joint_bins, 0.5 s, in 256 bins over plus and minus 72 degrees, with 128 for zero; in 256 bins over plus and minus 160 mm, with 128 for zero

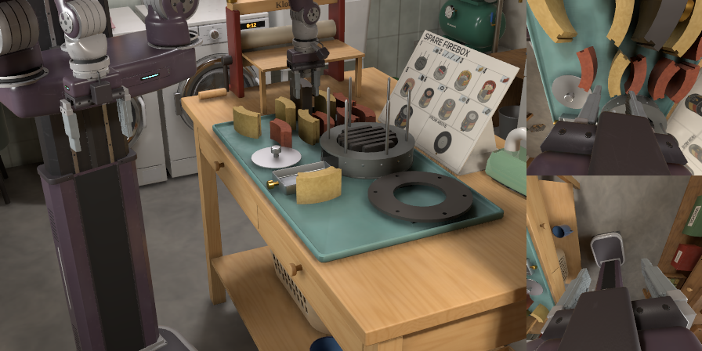R joints -13 6 24 124 0 25 13, 326 -125 304, 0 0 -100, 0 -100 0, 94. L joints 90 46 20 95 0 19 73, 62 583 153, 0 -1 -100, 30 95 0, 46. Torso joints 916. Base. Camera 1468 -545 792, -74 51 -45, 58 81 -4

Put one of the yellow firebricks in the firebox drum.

128 128 128 128 128 128 128 255 129 142 131 118 127 119 129 124 128 128 128 128
